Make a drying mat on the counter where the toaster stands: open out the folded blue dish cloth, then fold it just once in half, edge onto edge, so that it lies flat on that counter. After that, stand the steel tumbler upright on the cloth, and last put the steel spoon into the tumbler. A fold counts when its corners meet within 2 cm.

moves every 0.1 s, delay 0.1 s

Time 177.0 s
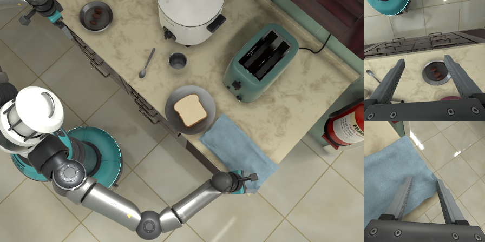C579 R573843261562579504510497401057e478792224 L392802394501600500430500571080e329766390

hold
hold
R499495500
R498488499499500500466
R492484495500499497500
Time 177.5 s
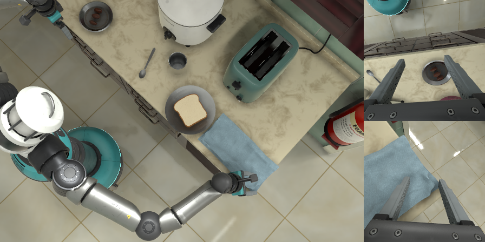C579 R572842261561579504510497401058e478792224 L393802394501600500430500571080e329766390

R483487491502497494500
R472492484503495490500
R465497481504494487500
R464507482504493486500
R469515485504493487500
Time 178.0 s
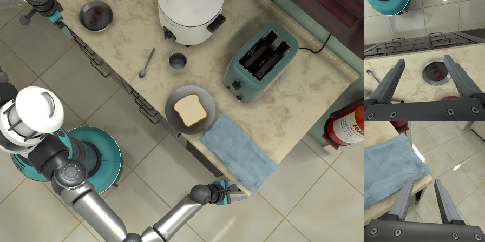C579 R557838252575565512518498402032e462780204 L392802394501600500429500571080e329766390

R480517492503494492500
R492514497502497497500
R499511499501499499500
R499510499501499498500
R499510499
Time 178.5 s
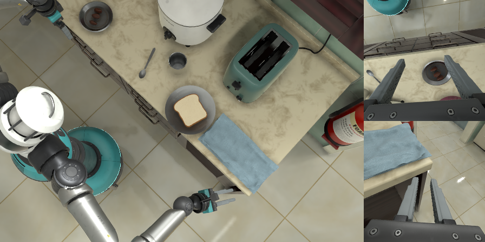C579 R552845250579558519524500403024e458779201 L393802394501600500430500571080e329766390

R499511498500499498500e499509498
R499511497500498498500e495516495 Le500500500
R498510498500498498500e492522494 Le500500500
R498510499500499498500e491525494 Le500500500
R499511499e490525495
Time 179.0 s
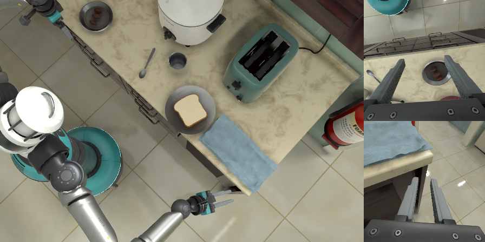C579 R551851249581555522526499404024e455789199 L393802394501600500430500571080e329766390

R499510500501499499500e490524496
R499507501e494515498
hold
hold
hold
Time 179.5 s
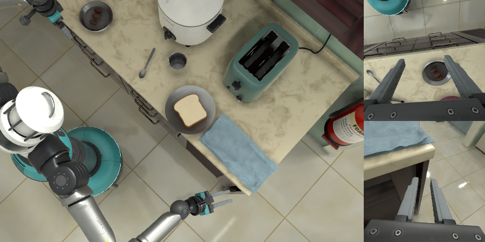C579 R551854249581553523527500404024e453795198 L393802394501600500429500571080e329766390

R501491501500501501516
R502481501499502502500
R502469502499503504500
R503461504499504506528
R504463512499507507500
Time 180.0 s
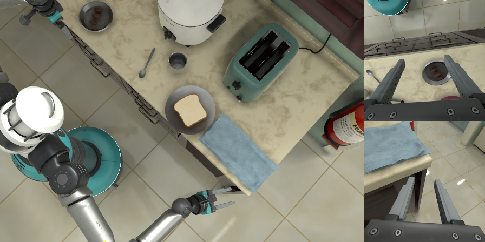C579 R552842250579558518523500403049e453790198 L393802394501600500429500571080e329766390

R505472522500511508500
R507485530500514508500
R509495534500516507500
R509500536500518506500
R508501538501518506500
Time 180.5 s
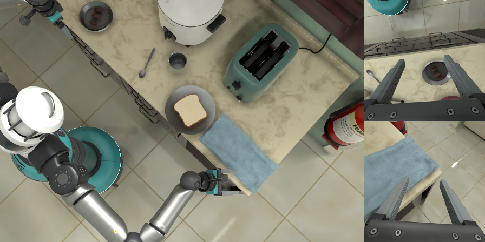C579 R555835265572569499497502400064e471786213 L393802394501600500430500571080e329766390

R507501538501517507500
R507501537500517507500
R506501536500516506500e524490557
R505502533501514505500
R503506524501511504500
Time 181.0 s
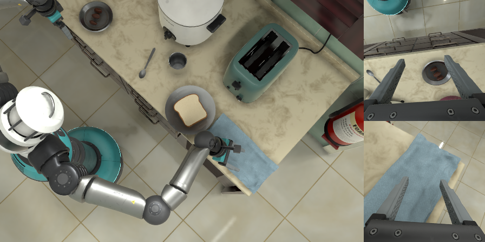C579 R558836284561577481470501405064e484783236 L393802394501600500430500571080e329766390

R500512514500507503500
R500509506500503502500
hold
R500500500
hold
R500501500
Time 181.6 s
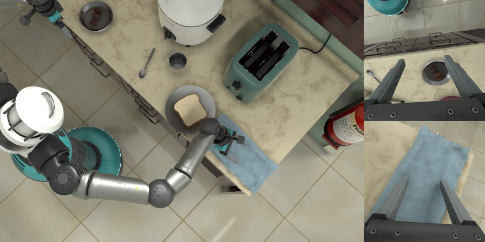C579 R559839289555580476461500408064e487783249 L393802394501600500429500571080e329766390

R500505499501500499500
R500509499
hold
R500502500
hold
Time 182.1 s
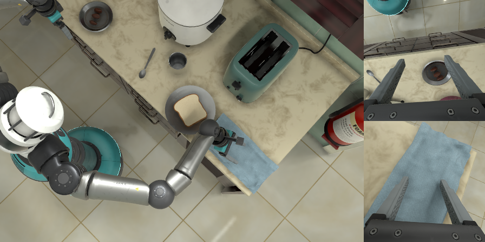C579 R559842289556580477461501408064e487784248 L393802394501600500430500571080e329766390

R500500500
hold
R500502500
R500504500
R500505500
R500504500
R500504500
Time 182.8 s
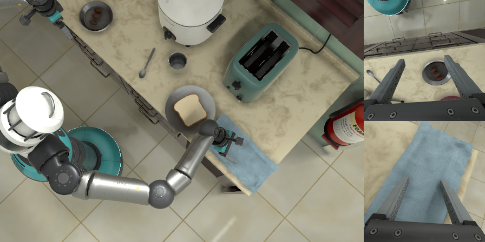C579 R559843289556580477461501408064e487784248 L393802394501600500430500571080e329766390

R500505500
R500505500
R500500500
hold
hold
hold
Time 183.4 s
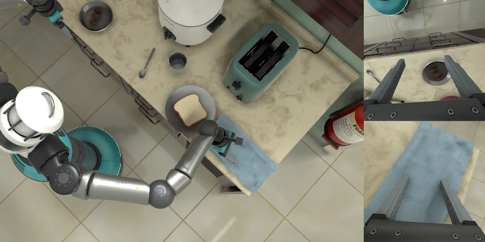C579 R559844289556580477461501408064e487785249 L393802394501600500429500571080e329766390

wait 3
R499501502
R498501504
R497501505499499501500
R496501506
R497502505
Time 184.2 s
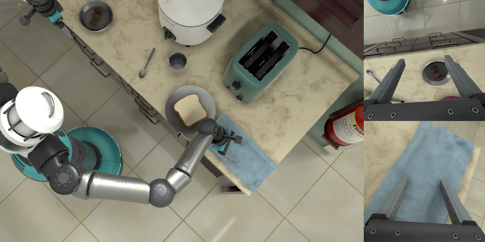C579 R557844291556580477462500408063e487785250 L393802394501600500429500571080e329766390

hold
hold
R500499500500500500500
R499494500
R500488499499499501490
R502482496499497501468
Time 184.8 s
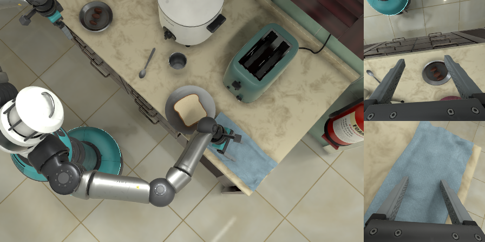C579 R557843291556580477462500408064e487785250 L393802394501600500430500571080e329766390

R505481490500495500500
R510486480501490500500
R515493472500486501500
R518497467500485501500
R519498467500484501500
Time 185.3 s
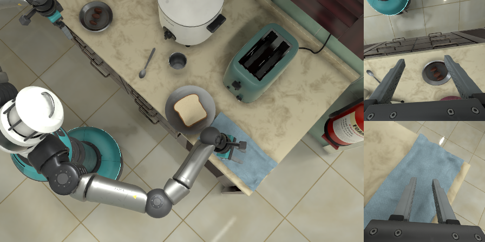C579 R562835282558580487478499402032e484783237 L393802394501600500430500571080e329766390

R518497468500485501500
R515497472500486501500
R511498479500489501500
R508499486500493500500
R504500493500497500500
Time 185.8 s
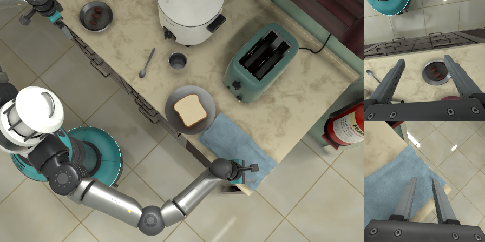C579 R570834267559581501502500400032e480784227 L393802394501600500429500571080e329766390

R501500498
hold
hold
R501504496501498500494
R502508491502497500500
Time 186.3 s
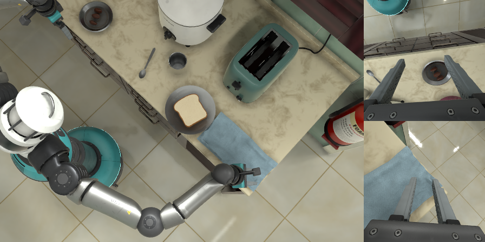C579 R571834266559581502504500400031e480784227 L393802394501600500430500571080e329766390

R504512485502496501500
R504513484503496501500
R503512485503496500500
R503509488502497500500
R502505494501498500500
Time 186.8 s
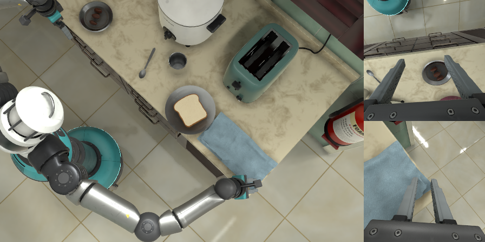C579 R573840258558581511511505401026e478786223 L393802394501600500429500571080e329766390

R500502498
hold
R500500500
hold
R500502500
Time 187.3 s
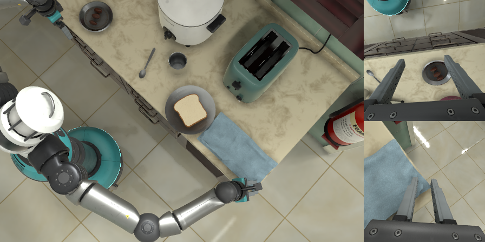C579 R573841258558581511512505401026e477786223 L393802394501600500430500571080e329766390

R500504500
R500505500
R500505500
R500505500
R500505500
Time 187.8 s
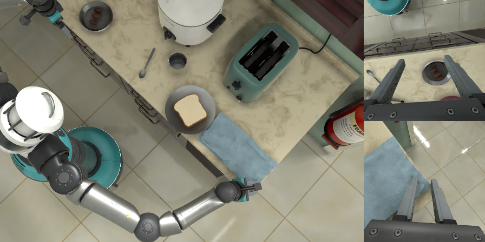C579 R573843258558581511512505401026e478786223 L393802394501600500430500571080e329766390

R500504500
R500500500
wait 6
R500500502
R499500504500500500490
R499500506
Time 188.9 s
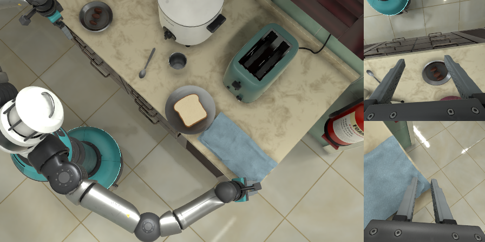C579 R573844258558581511512505401026e478787223 L393802394501600500429500571080e329766390

R500500506500500500490
R500500505500500500492
R499500505500500500495
R499498503
R500496501
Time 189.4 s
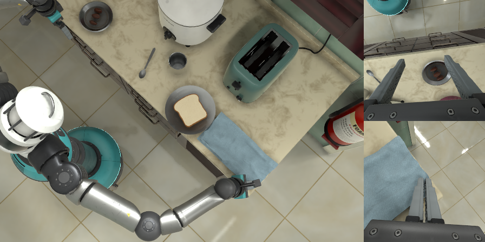C579 R573843261558581511512505401003e478786224 L393802394501600500430500571080e329766390

hold
hold
hold
R500500500500500500513
hold
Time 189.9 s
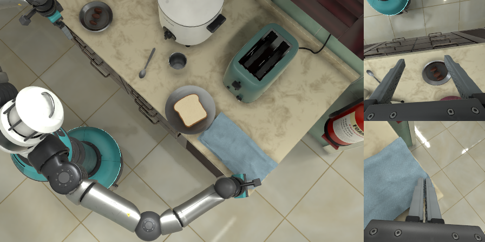C579 R573843261558581511512505401004e478786224 L393802394501600500430500571080e329766390

hold
hold
R500496500
R500490500
R501488497500500500520
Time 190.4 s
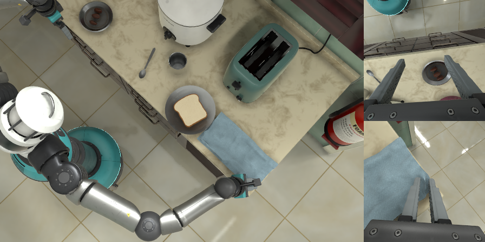C579 R573842261558581511512505401016e478786224 L393802394501600500430500571080e329766390

R501491493
R501495492
R501498495
hold
hold
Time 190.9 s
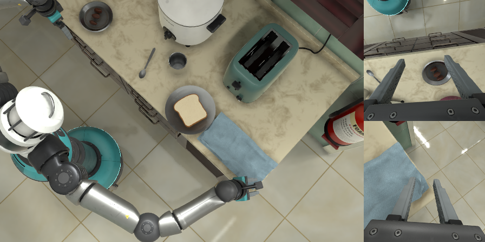C579 R573838258558581511512505401036e478785223 L393802394501600500430500571080e329766390

hold
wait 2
R500501499502500501483
R500502498504500501500
R500503496507500501500
R500504495509500501500
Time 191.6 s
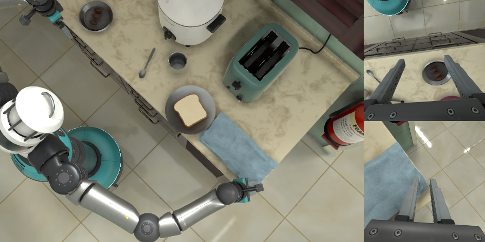C579 R573838258557581514512509401019e477786223 L393802394501600500430500571080e329766390

R500503496508500501500
R501502498505500500500
hold
R500501499501500500500
hold
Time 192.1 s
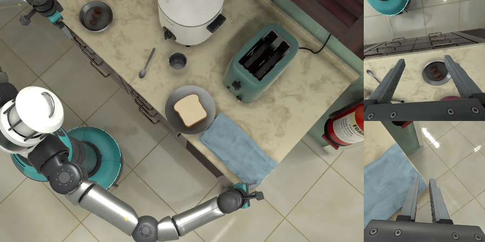C579 R574840256557579523512519403019e476786221 L393802394501600500430500571080e329766390

hold
R499500503498500500508
R499500506495500500500
R499500509492500499500
R499501510491500499500
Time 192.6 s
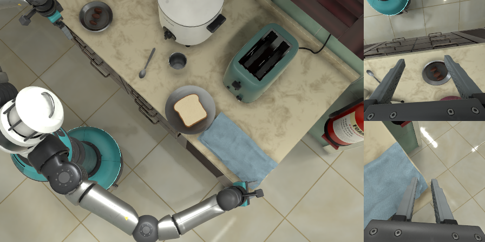C579 R573840258557580517512513402027e477786222 L393802394501600500429500571080e329766390

R499504507493500499500
R500507503
R500506501499500500500
hold
hold
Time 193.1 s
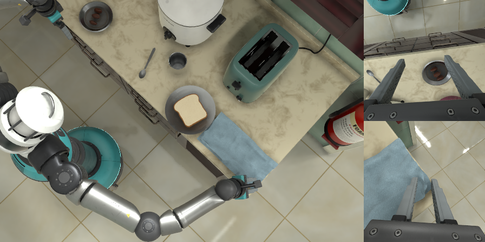C579 R573842260558581512512506401027e478786224 L393802394501600500430500571080e329766390

hold
R500501500
R500502500
R500504500
R500504500
R500504500
R500504500
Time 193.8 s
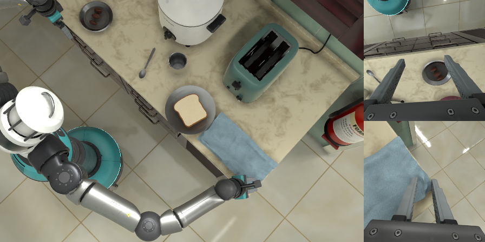C579 R573844260558581512512506401027e478787224 L393802394501600500429500571080e329766390

R500500500
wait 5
R500501500
hold
R499501501
R499501502500500500492
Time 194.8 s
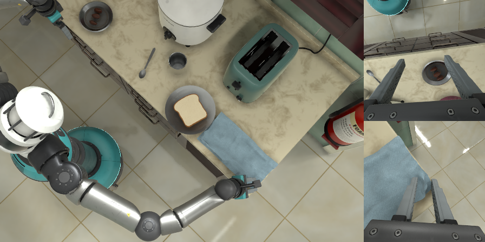C579 R573844260558581512512506401027e478787224 L393802394501600500430500571080e329766390

R500501503
R500501504500500500490
hold
R500501501
hold
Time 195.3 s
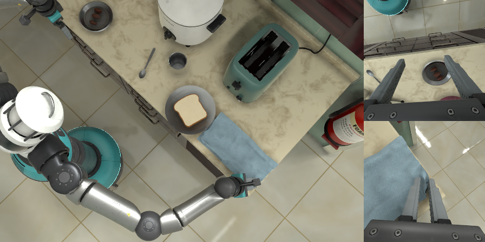C579 R573844262558581512512506401015e478787224 L392802394501600500430500571080e329766390

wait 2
R500494500
R500487499500500501529
R501484496
R502487494
R502492495
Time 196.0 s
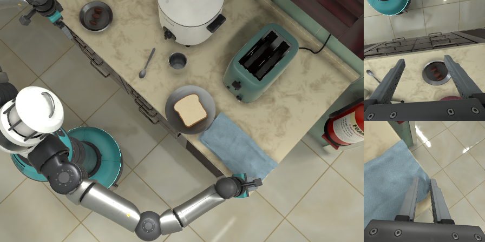C579 R573840261557581512512506401026e478786224 L393802394501600500429500571080e329766390

hold
hold
hold
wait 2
R495500497500499498480
R490499494500498495500
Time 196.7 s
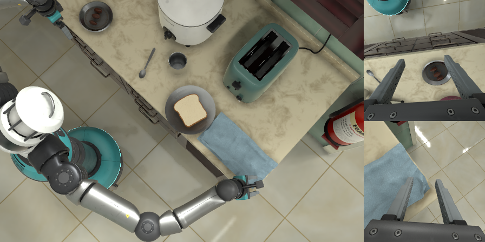C579 R573837260557581512512506401044e478786224 L393802394501600500430500571080e329766390

R482498489500497491500
R476498487500495489500
R471498485500494487500
R471501485500494486500
R474511487501494486500
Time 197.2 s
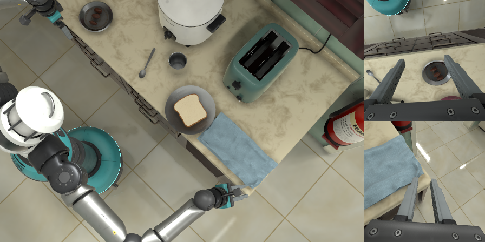C579 R561837253571568516520502402024e465786207 L393802394501600500429500571080e329766390

R478523490502493487500e473506480 Le500500500
R485532495502493489500e483513489 Le500500500
R492534499502494491500e493518497
R496528500501496494500e493523498
R497519499501497497500e491525498
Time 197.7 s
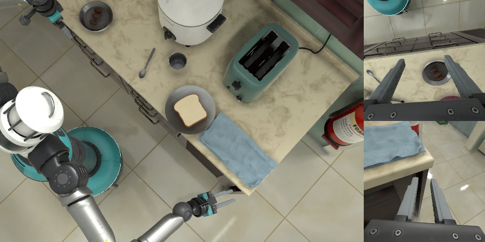C579 R552851249582551527531500405024e453794198 L393802394501600500430500571080e329766390

R498510500e493518499
Re497508500
hold
hold
R501492500499502501493
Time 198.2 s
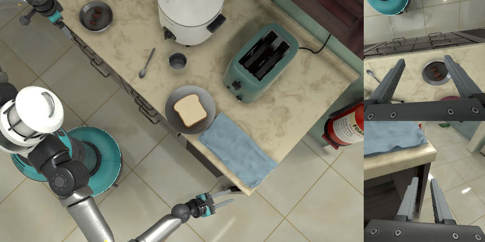C579 R552854249582550529533500406024e451799198 L393802394501600500429500571080e329766390

R502483500499504503500
R502471501499506505500
R503464502498509507500
R507466505498511508500
R512475505498514508500
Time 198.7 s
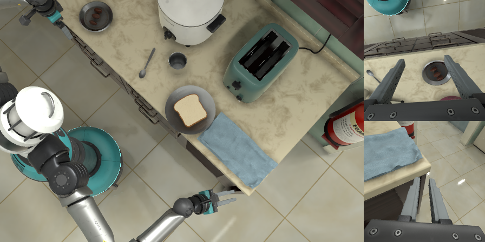C579 R554839250579559517520501402017e455791199 L392802394501600500429500571080e329766390

R515485504499516506500
R515492504500517504500
R516497503500517503500
R517499504500518503500
R517501504500518504500
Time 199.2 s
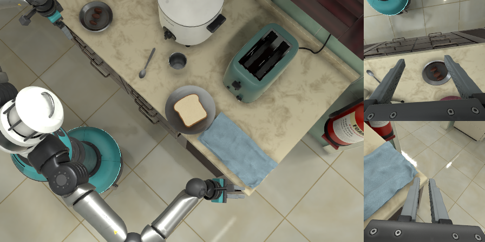C579 R562835252574566492489501401017e469787211 L393802394501600500430500571080e329766390

R516501505501517504500
R516500505501517503500
R516501505500517503500
R513503503500517503500
R510505502501517502500
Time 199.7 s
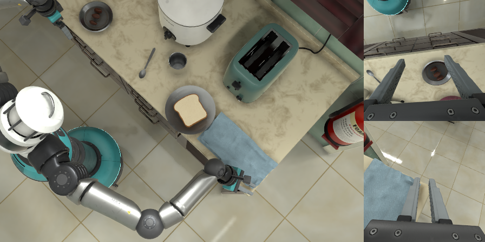C579 R570837255563572471458500409017e481783230 L393802394501600500430500571080e329766390

R508507501502516501500
R506508501502515500500
R504506500502512500500
R502504500502507500500
R501502500501503500500
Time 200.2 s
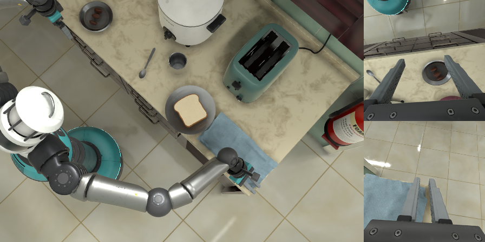C579 R573840255554574460438502422017e486784243 L393802394501600500429500571080e329766390

R500501500500501500500
hold
R500500500
hold
R500502500
R499504499
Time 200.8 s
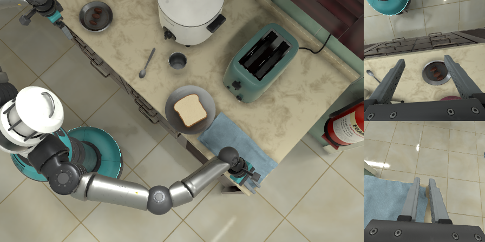C579 R573841255553574459437502422017e486785244 L393802394501600500429500571080e329766390

R499505499
R500505500
R500505500
R500505500
R500505500
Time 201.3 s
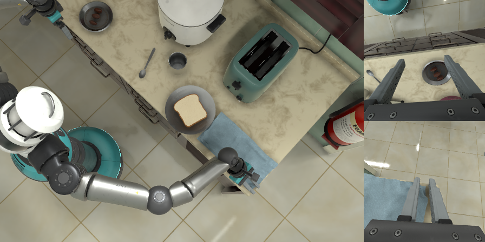C579 R573843255553574459437502422017e486786244 L393802394501600500430500571080e329766390

R500504500
R500503500
hold
R501501501
R500501500
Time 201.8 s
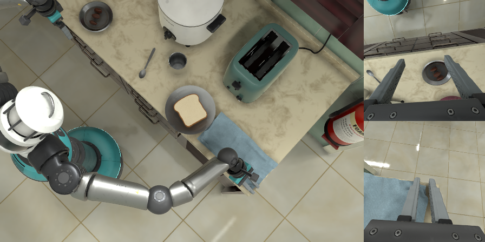C579 R573844255553574459437502422017e486786244 L393802394501600500430500571080e329766390

hold
hold
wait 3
R501501501500500500483
R502501502
hold
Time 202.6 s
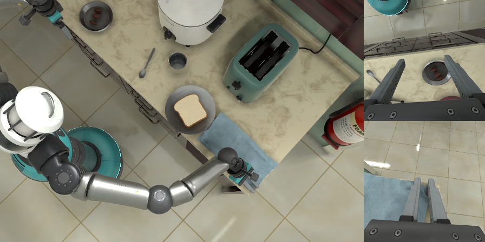C579 R574844256554574459437503422005e486786245 L393802394501600500429500571080e329766390

hold
hold
R500494500
R500487500500500501536
R499483501
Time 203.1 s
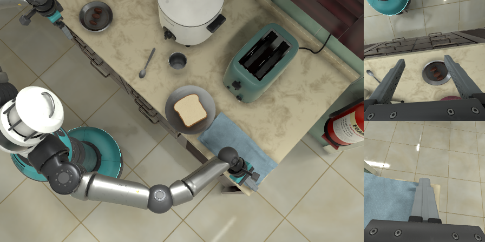C579 R574842256553574459437502422001e486785245 L393802394501600500429500571080e329766390

R498485501
R499491501
R500496500
hold
R500500500
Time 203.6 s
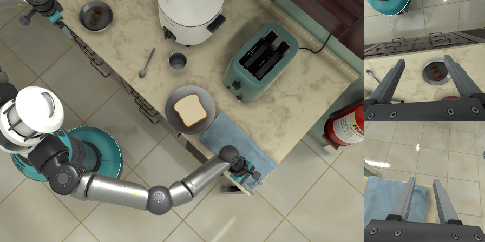C579 R573837256553574459437502422036e486784244 L393802394501600500430500571080e329766390

hold
hold
R496499502499497500488
R490497505499494500500
R482493507499489499500
R476491510498485499500
